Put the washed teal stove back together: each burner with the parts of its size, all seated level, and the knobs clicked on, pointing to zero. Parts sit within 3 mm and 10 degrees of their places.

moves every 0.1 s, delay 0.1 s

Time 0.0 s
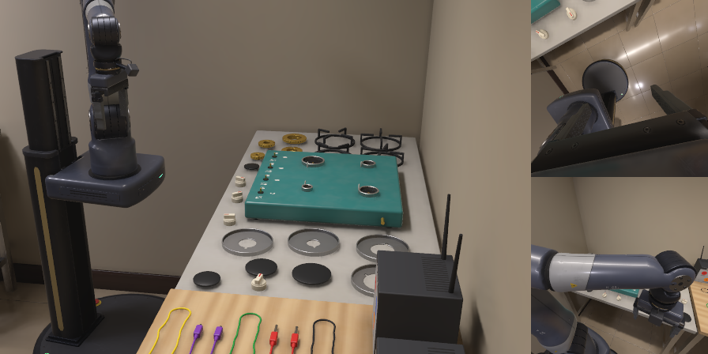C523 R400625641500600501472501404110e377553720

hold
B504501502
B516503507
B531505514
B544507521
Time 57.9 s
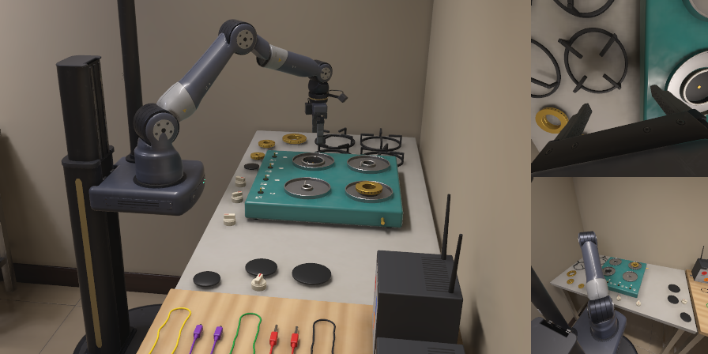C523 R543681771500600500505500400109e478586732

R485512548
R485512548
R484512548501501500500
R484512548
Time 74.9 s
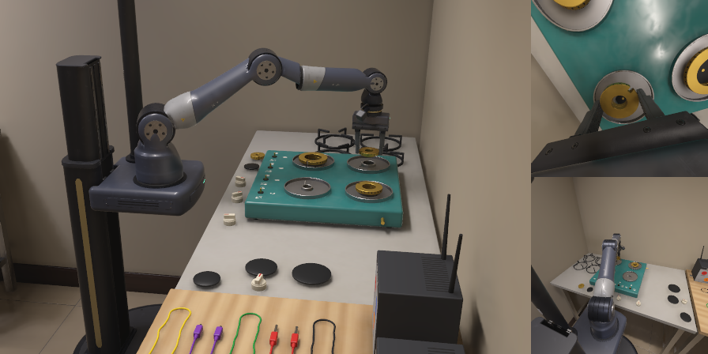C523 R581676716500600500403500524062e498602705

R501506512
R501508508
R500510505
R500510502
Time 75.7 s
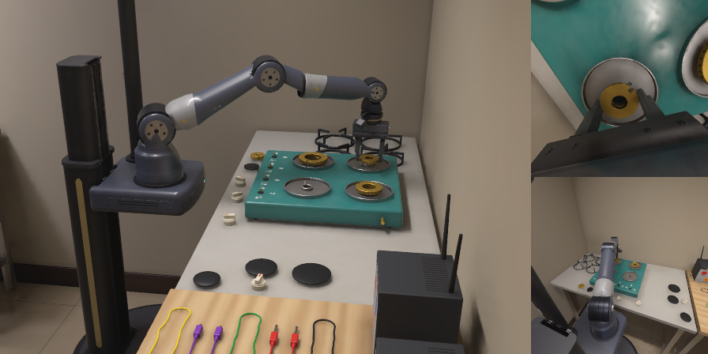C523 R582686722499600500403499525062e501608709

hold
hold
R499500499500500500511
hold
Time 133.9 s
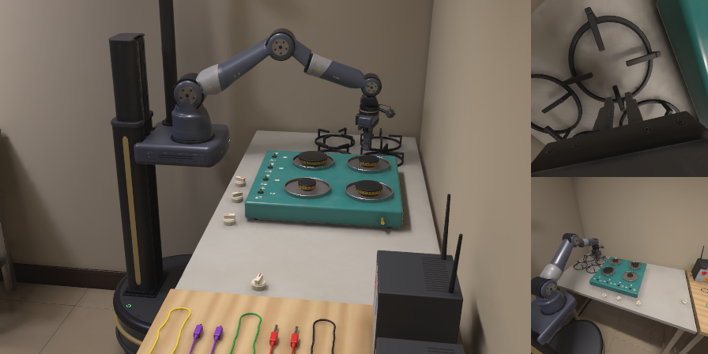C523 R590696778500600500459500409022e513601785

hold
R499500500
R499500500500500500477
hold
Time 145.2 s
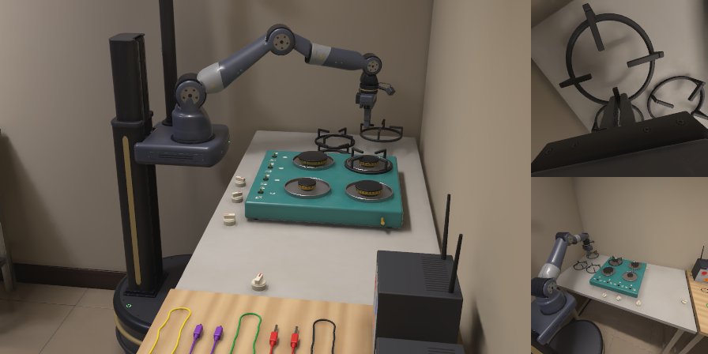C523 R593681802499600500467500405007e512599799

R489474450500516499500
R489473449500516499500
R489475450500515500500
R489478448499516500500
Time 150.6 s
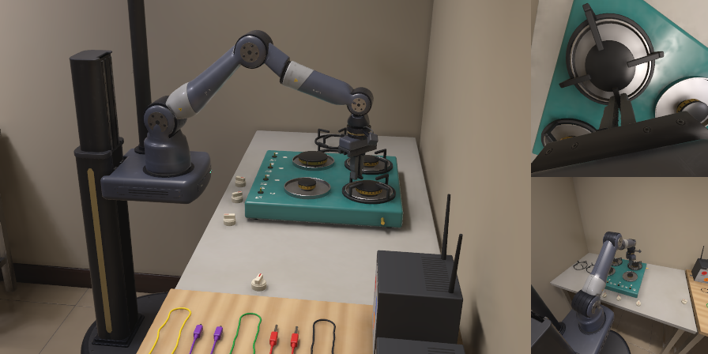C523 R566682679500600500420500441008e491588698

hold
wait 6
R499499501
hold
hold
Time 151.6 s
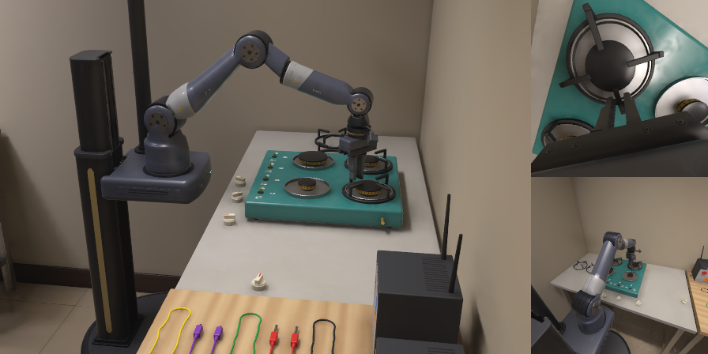C523 R566681679500600500420500441018e491588698

hold
R499490501
R499480505
R499478521
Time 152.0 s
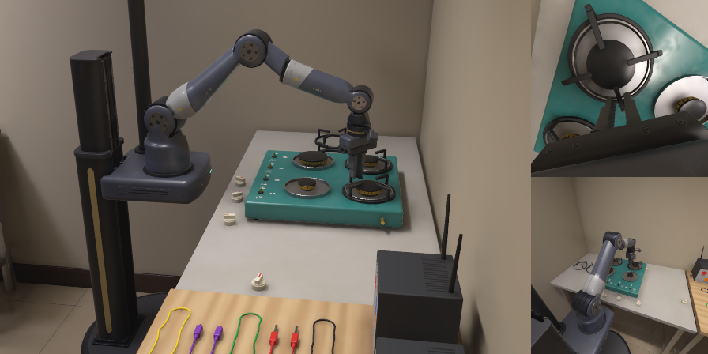C523 R566679679500600500420500441018e491587699

R500482538500500500504
R500489548
R500496551
R500500552
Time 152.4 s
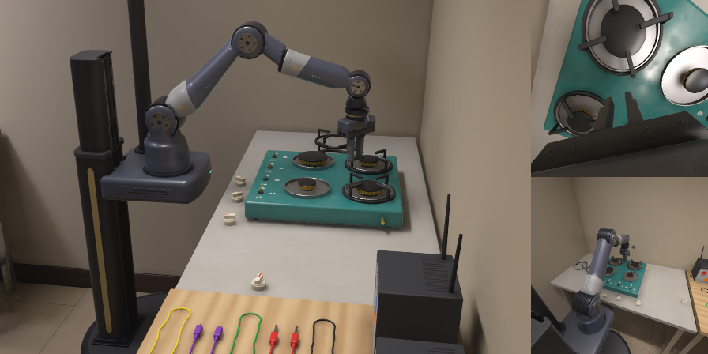C523 R566673696500600500420500441022e488583706

R500499553
R500499553
R500499552
R500499553
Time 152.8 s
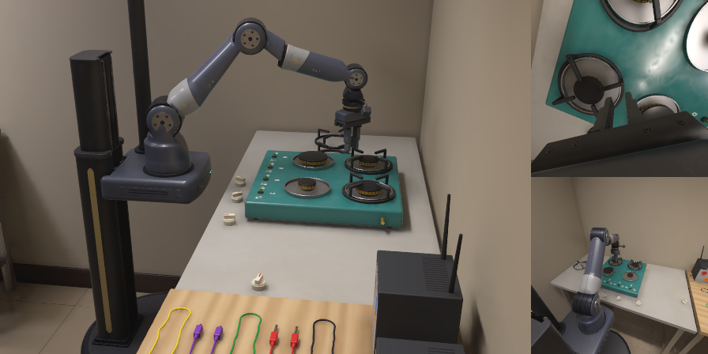C523 R567673719500600499419499441022e488582716

R500500552
R500502551
R500507550
R500515549
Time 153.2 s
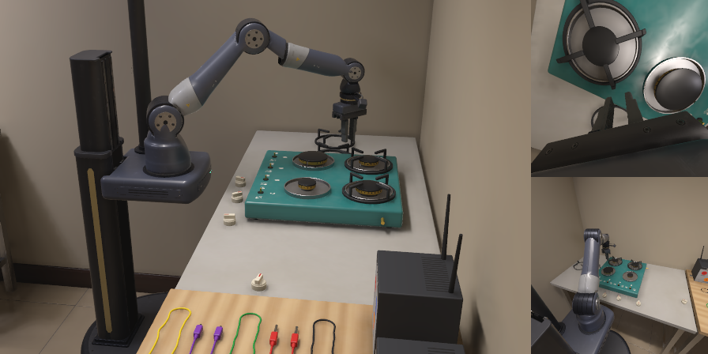C523 R567674742500600499419499441022e489584727

R500522545
R500527543
R500528540
R500524530
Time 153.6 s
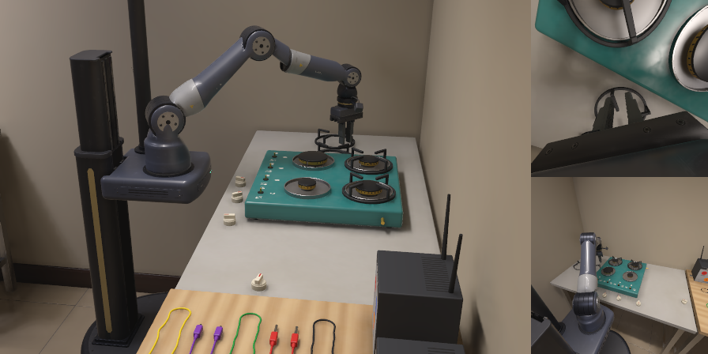C523 R568684762499600499419499441022e493591738

R499517520
R499507509
R499501502
hold
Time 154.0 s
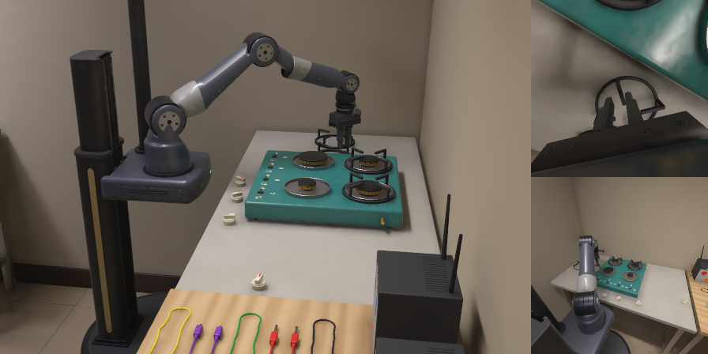C523 R568690770500600499420499441022e495597743

hold
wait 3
R499499498
hold
hold
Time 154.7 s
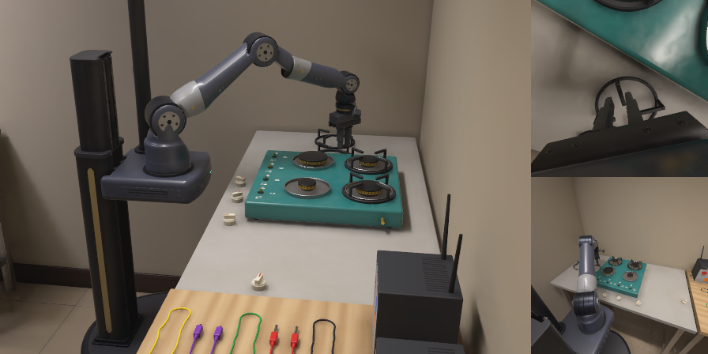C523 R568691769500600500420499441022e495597743

hold
R499503497
R499508496500501500500
R499512496
R499513498
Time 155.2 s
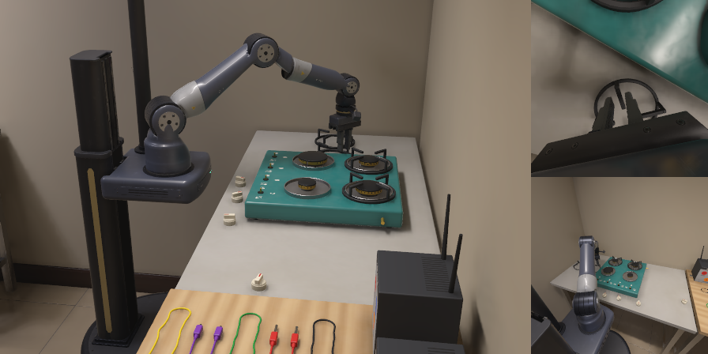C523 R568693768499600499419499441022e495597743

R499509499
R498505500
hold
R499500499
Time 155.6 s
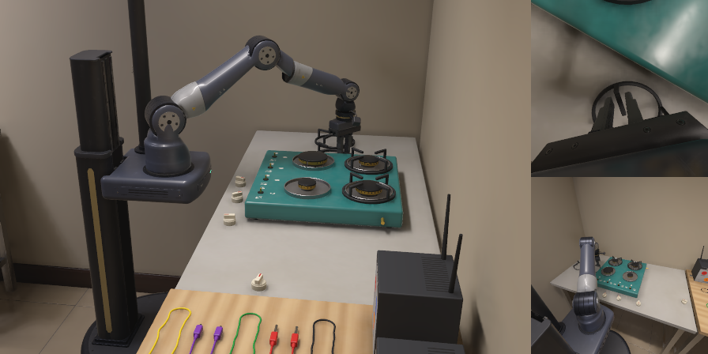C523 R568697768499600499419499441022e497599743

R499499499500500500477
R499499499
hold
hold
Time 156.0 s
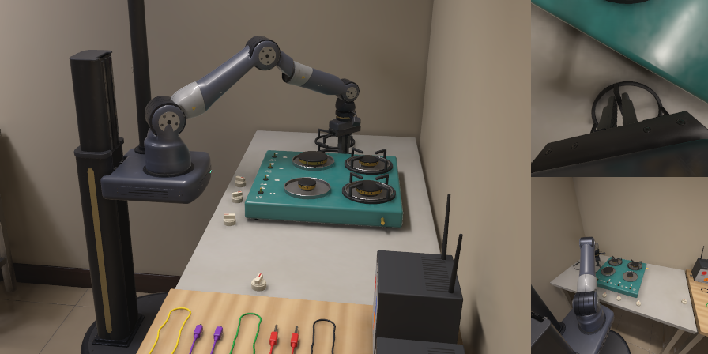C523 R568697768499600499419499441008e497600743

hold
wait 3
R499490499
R499479498
R498463497
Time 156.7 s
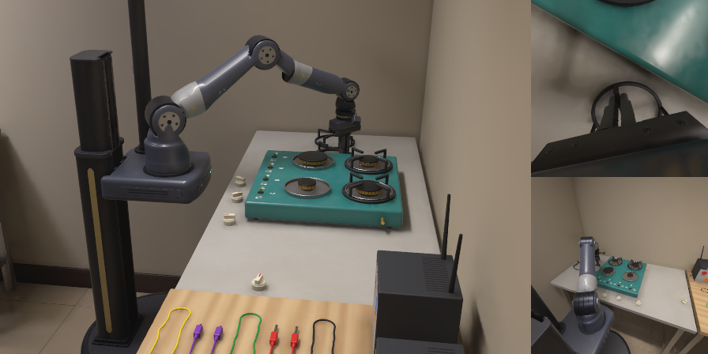C523 R568695768500600499419499441007e496599743

R496453494501500500500
R492454485
R488459475
R485468465
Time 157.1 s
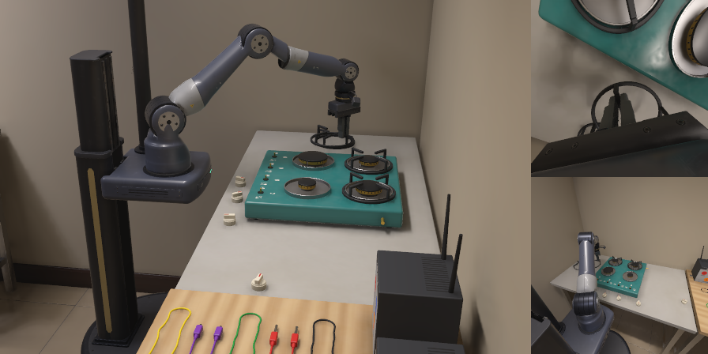C523 R566677764500600499419500441007e491590740

R482477458
R480487456
R480491455
R480495454
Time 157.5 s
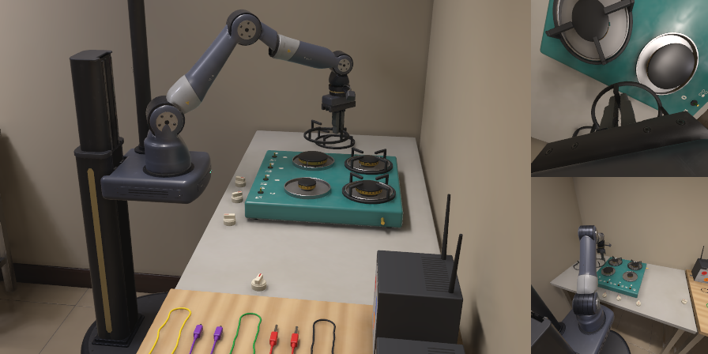C523 R558669746500600500419500441007e483578731

R479496453
R479497454
R480497455
R485498465
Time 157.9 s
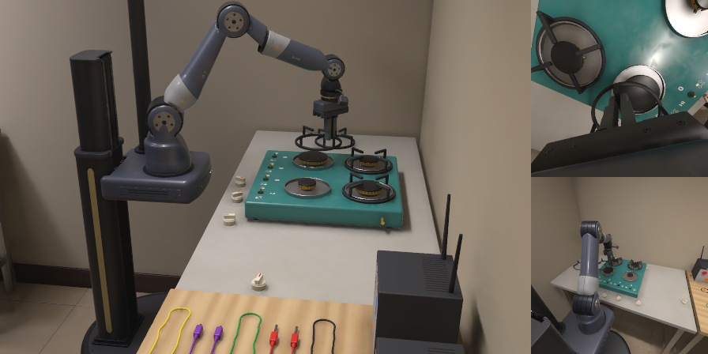C523 R550668726500600500419500441007e475570721

R490498478
R494498489
hold
hold
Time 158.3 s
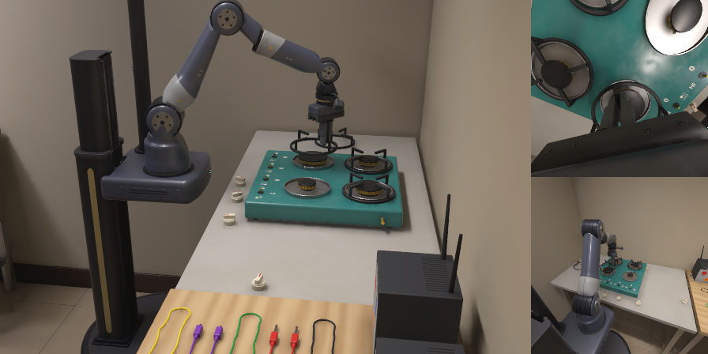C523 R546668717500600500419500441007e472568717

hold
hold
hold
R499499500
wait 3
R499501500501499500500
R499505501
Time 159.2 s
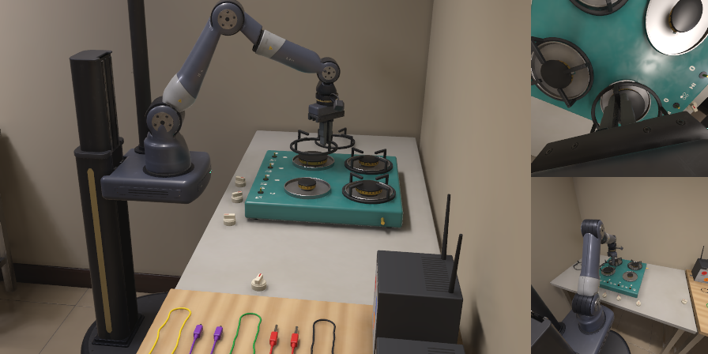C523 R546668717500600500419500441007e472568717

R498511500
R499515500
R499516500
R499516500
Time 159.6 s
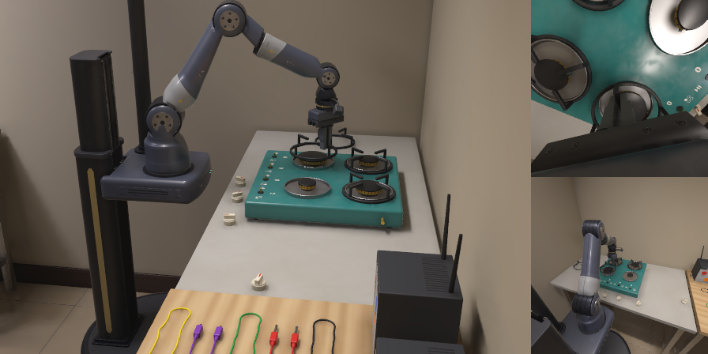C523 R546673718500600500420500441007e474569717

R498517499
R499515499
R499509500
hold
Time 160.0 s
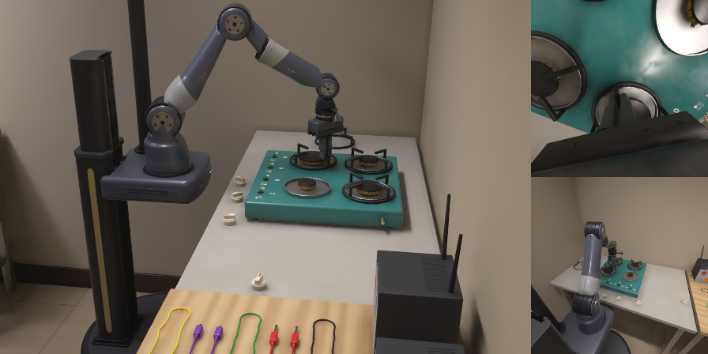C523 R546681717500600500420500441007e477572717

hold
R499500500500500500511
hold
R499499500
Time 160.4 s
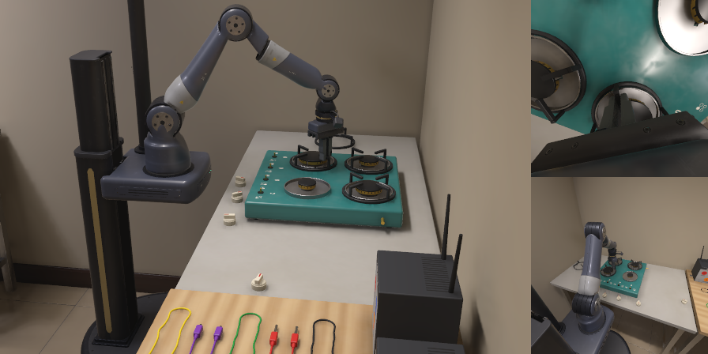C523 R546682718500600500420500441012e478572717

hold
hold
hold
R499489500
R499480504500502500500
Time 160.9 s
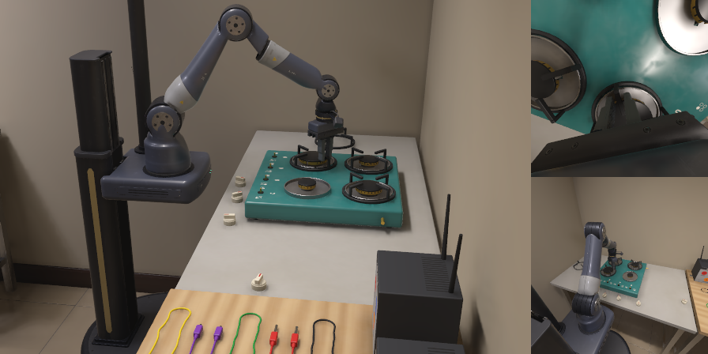C523 R546681718500600500420500441018e478572717

R501479519500508500500
R503483534500513500504
R504490543500517500500
R505496545500518500500
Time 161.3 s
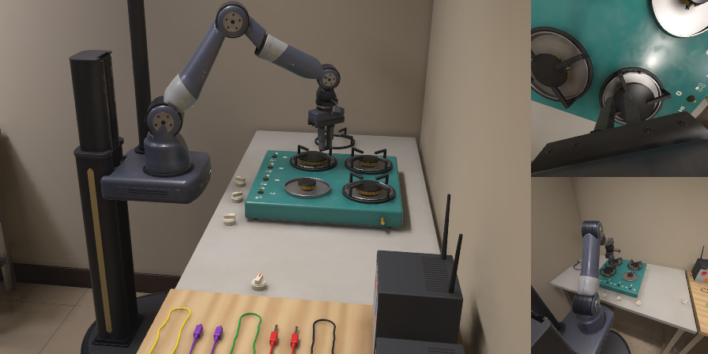C523 R547674726500600500414499450021e475570720

R505500547501519500500
R505502545501518499500
R504505545500518500500
R504508546500519500500
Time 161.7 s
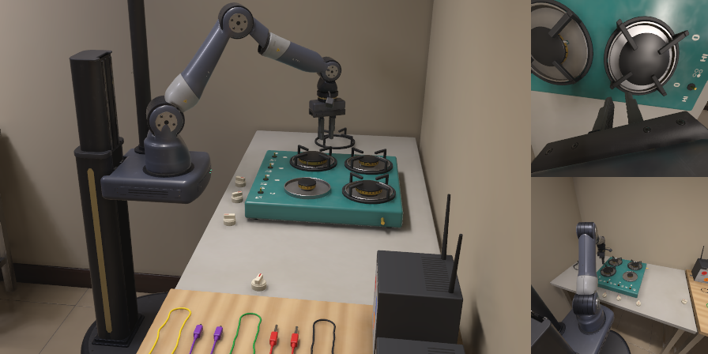C523 R550673746500600500403500475022e477573729

R505510546501519500500
R505511546501518499500
R504511544500518499500
R504511544500518500500
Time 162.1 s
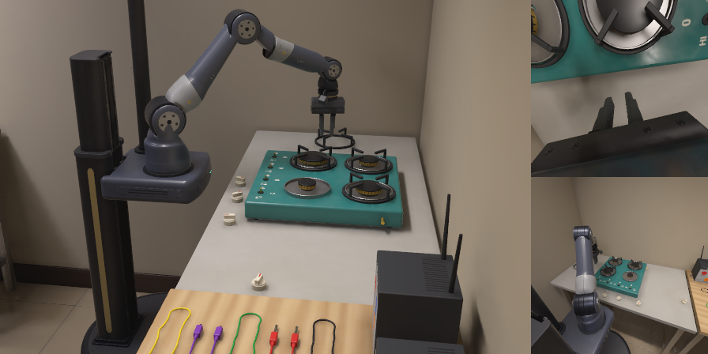C523 R552678766500600500400500503022e482579739

R505511545501518500500
R505511545501518500500
R504511545501519499500
R504512545500519499500
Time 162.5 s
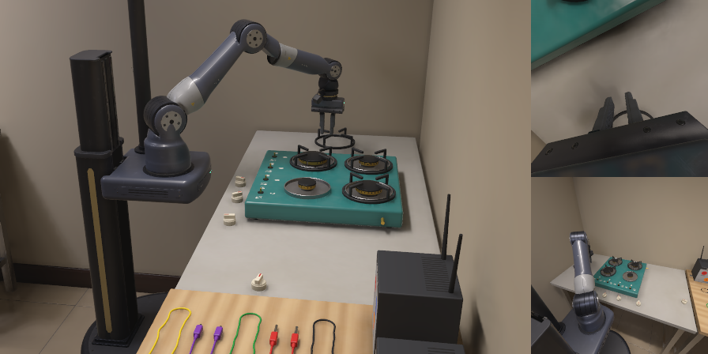C523 R554683786499600499405500530022e486589750

R505511544500518500500
R504511542501517500500
R503510534501514500500
R502507523500509500500
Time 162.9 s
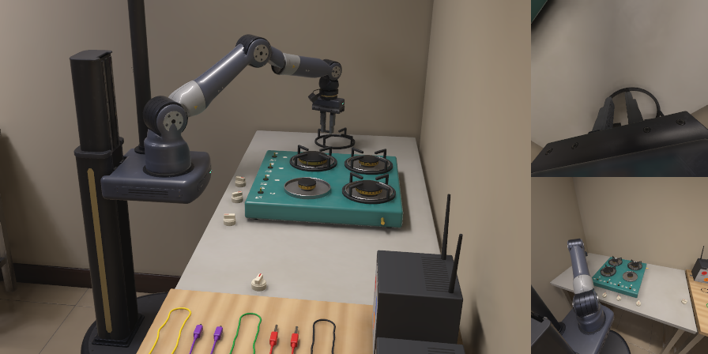C523 R557688806499600499417500555022e490603761

R501503511500505499500
hold
hold
hold
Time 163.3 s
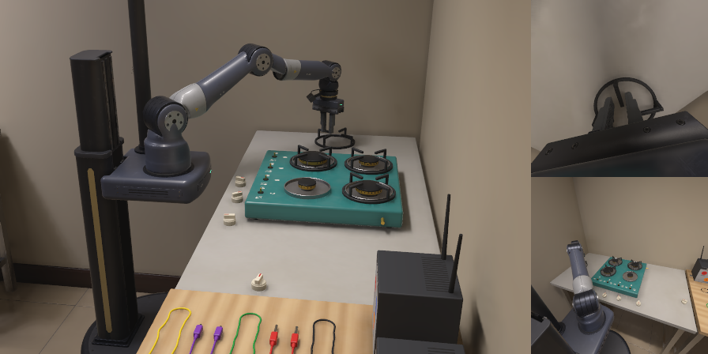C523 R558691812500600499422500563022e491610765

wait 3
R499498499
hold
hold
R499499499
hold
R499502499
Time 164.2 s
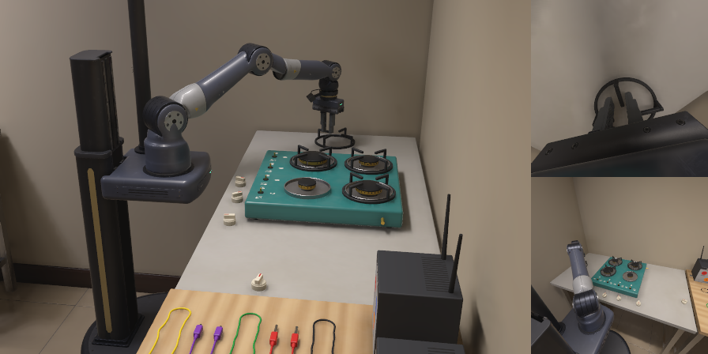C523 R558690812500600499422500562022e491609765

R499506498
R499510498501501500500
R499513498
R499513499500500500500
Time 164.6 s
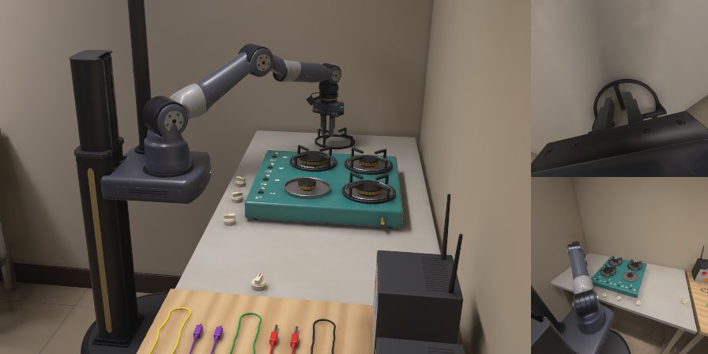C523 R558694812500600500422500563022e491610765

R499508500
R499502500500500500500
hold
hold
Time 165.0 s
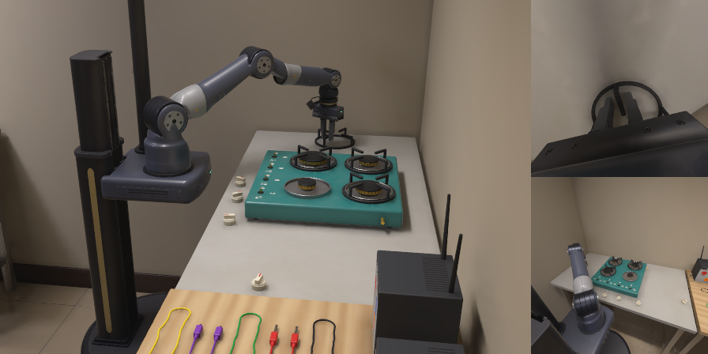C523 R558697812500600500422500563022e492612765

R499499499500500500477
hold
hold
hold
hold
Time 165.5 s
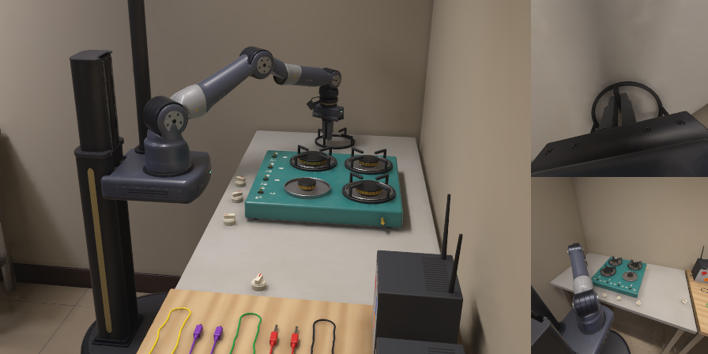C523 R558697812499600499422500563007e492612765

hold
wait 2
R498489497
R497479491
R494471478501501499500
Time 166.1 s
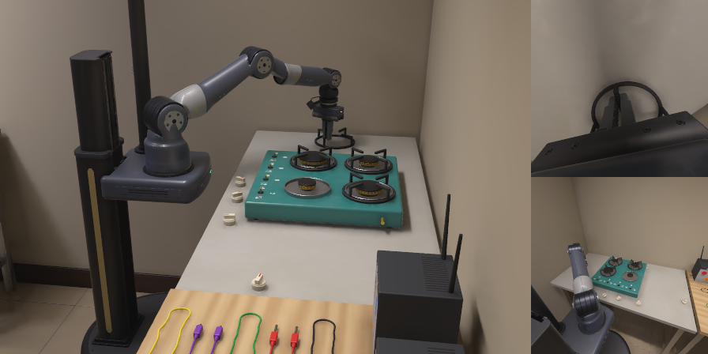C523 R557696811499600499422500563007e491611765

R490470464501502499500
R488471455501503499500
R487475453
R486476452500502500500
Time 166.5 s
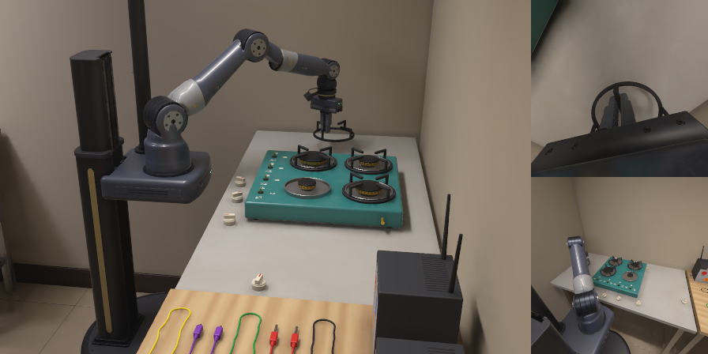C523 R554685798500600500424500565007e487594756

R486476452500503500500
R487476453500503500500
R487476453500502500500
R487477453500502500500
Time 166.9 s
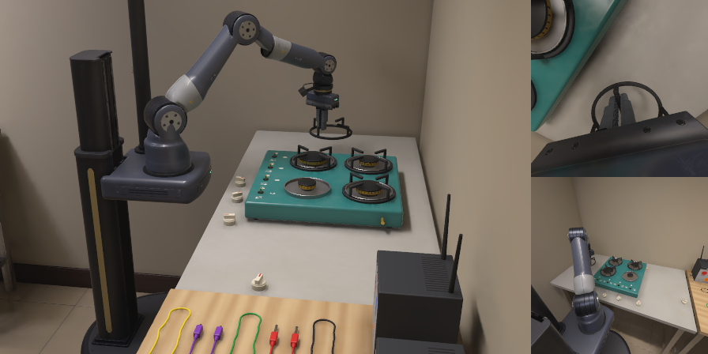C523 R548675777500600500426500568007e479579744

R487478452500502500500
R486482450500503500500
R486487450
R486492449500502499500
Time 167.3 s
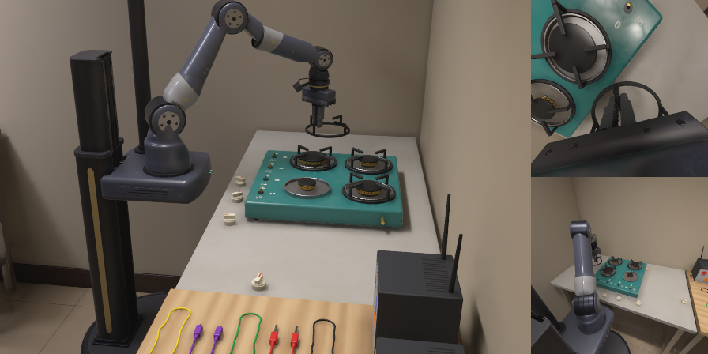C523 R543667756499600500429500570007e471569733

R486496449501503499500
R486499448501503500500
R486499447500503500500
R486498448
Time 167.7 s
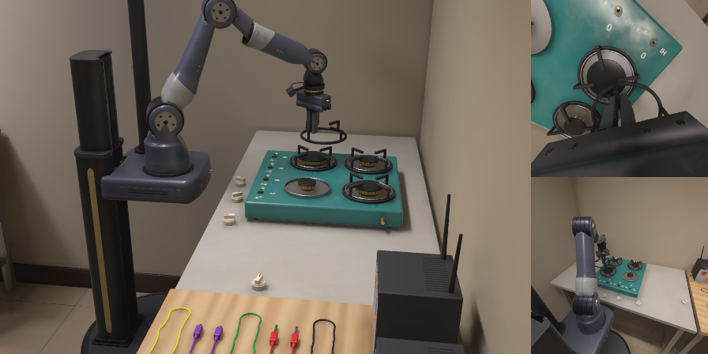C523 R537665734499600501431499573007e464564723

R486498448500503499500
R486499449500503500500
R486498448500503500500
R486498449
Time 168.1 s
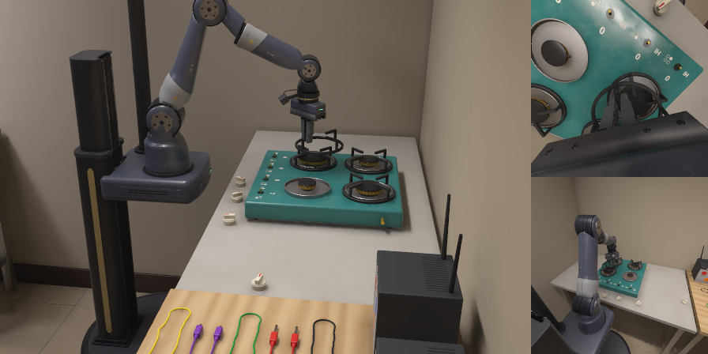C523 R531665711499600500435499576007e459561715

R486499449500502499500
R486500448500503500500
R486501448500503500500
R486503448500503500500
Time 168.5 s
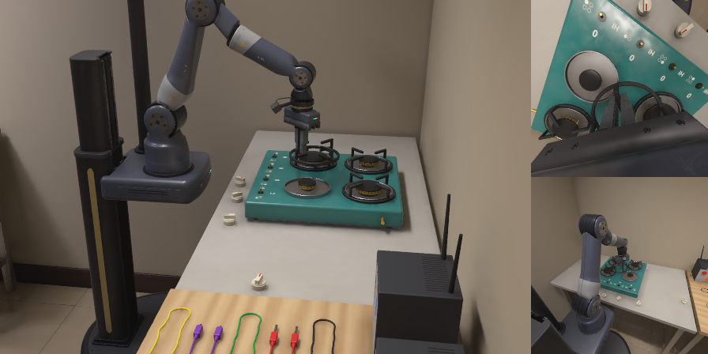C523 R525665689499600501437499578007e457560707

R487504451
R489504461499502499500
R492502474
R496500487
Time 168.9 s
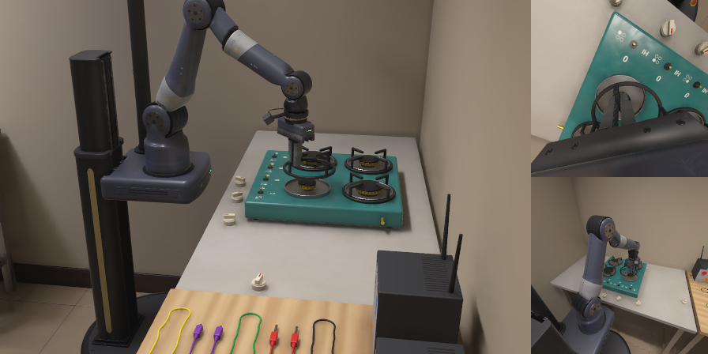C523 R519667669499600500440499580007e456561699

R499499496
hold
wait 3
R500499501501500499500
hold
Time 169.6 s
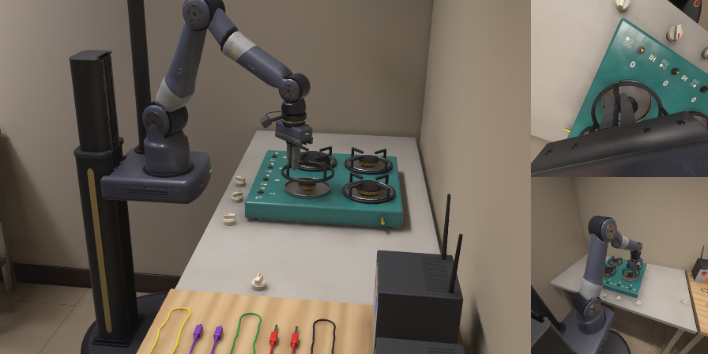C523 R518668665499600500441500580007e456562698

R500499501
hold
hold
hold
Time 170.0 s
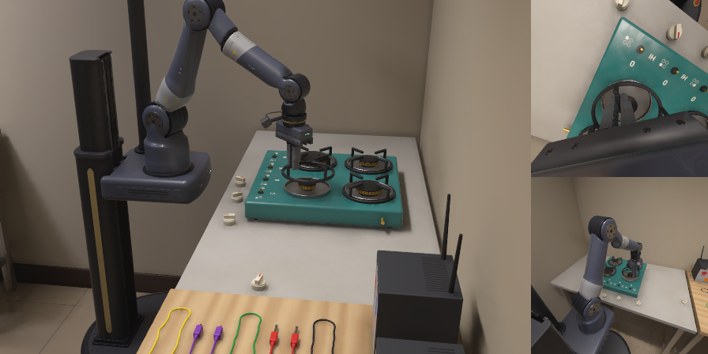C523 R519668666500600500441500580007e456562698

R498501501
R498505502
R498511502
R499515501
R499517500
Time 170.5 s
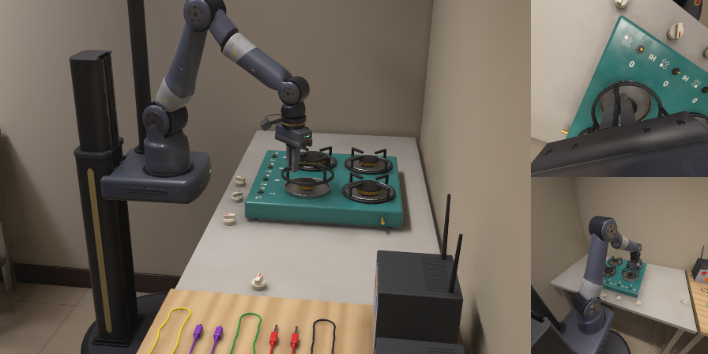C523 R518671666500600500441500580007e457562698

R499517500
R499517500
R500516500
R500509500
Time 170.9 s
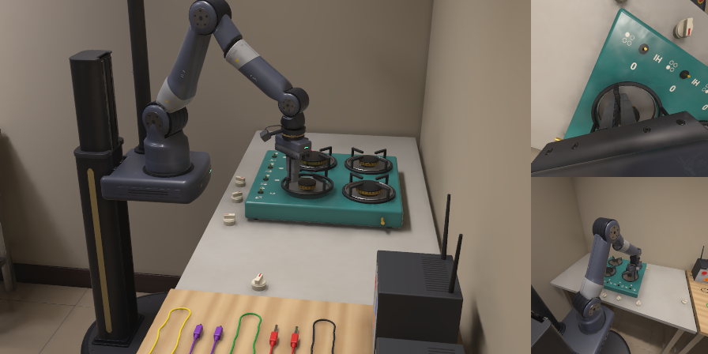C523 R518679666500600500441500580007e461565696

hold
hold
R499500501500500500511
R499499501
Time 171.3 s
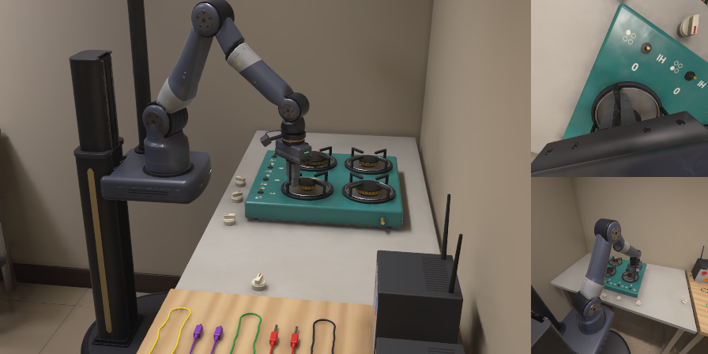C523 R518681666500600500441500580007e463565695

hold
hold
hold
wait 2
R499490499
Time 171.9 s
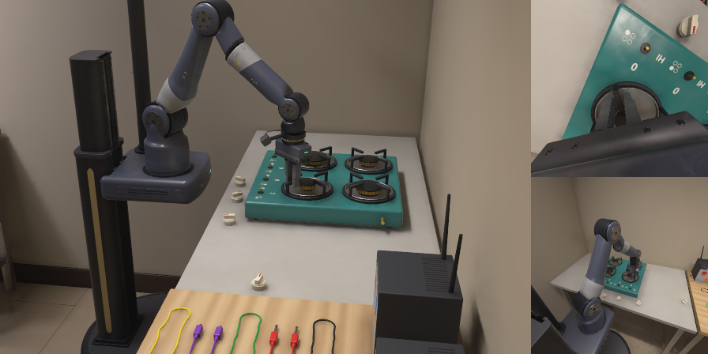C523 R518681666500600500441500580018e463565695

R498481495
R495479481500497500500
R491483465500495500506
R488492455500493500500
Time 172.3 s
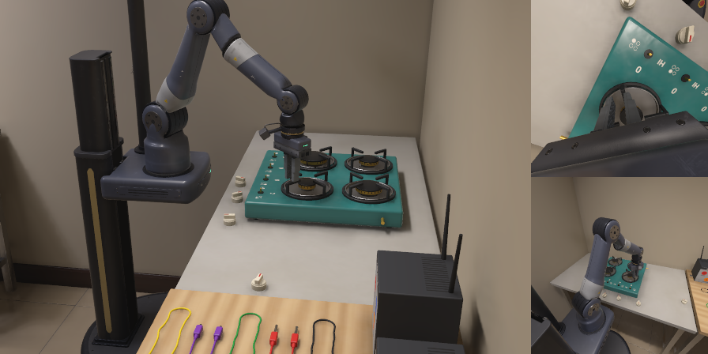C523 R517674661500600500438500579018e459564695

R487502451500493500500
R487508450500493500500
R488510452500492500500
R488511451499492500500
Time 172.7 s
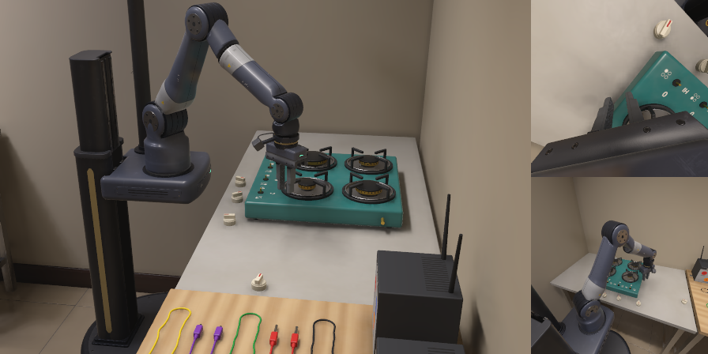C523 R512675640500600501430499572024e459567686

R488512452499493500500
R487512451499493500500
R487511452500493500500
R488511451500493500500
